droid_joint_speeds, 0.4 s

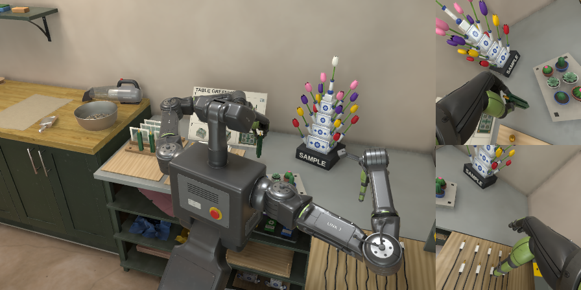R joints 91 105 -62 126 -88 79 -156, 333 -419 254, 0 0 -100, 100 0 0, 96, tips 15 -12 123, 21 106 124, 4 106 125, -13 107 122, -28 104 102. L joints 100 41 -89 98 87 -61 19, 533 98 210, 0 0 -100, -76 65 0, 6, tips 15 -33 124, 15 -61 125, 7 -45 63, -10 -42 56, -22 -42 51. Torso joints 367. Base. Camera -782 -531 1065, 71 47 -53, 54 -84 -1

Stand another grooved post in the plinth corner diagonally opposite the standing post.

[0.00, 0.00, 0.00, 0.00, 0.00, 0.01, 0.00, 0.00, 0.000, 0.000, 0.000, 0.000, 0.000, 0.000, 0.000, 0.000, 0.000, 0.000, 0.000, 0.000, 0.000, 0.000, 0.000, -0.14, -0.67, 0.05, -0.52, 0.00, 0.05, -0.21, 1.00, 0.000, 0.000, 0.000, 0.000, 0.000, 0.000, 0.000, 0.000, 0.000, 0.000, 0.000, 0.000, 0.000, 0.000, 0.000, -0.001, 0.000, 0.000, 0.000]
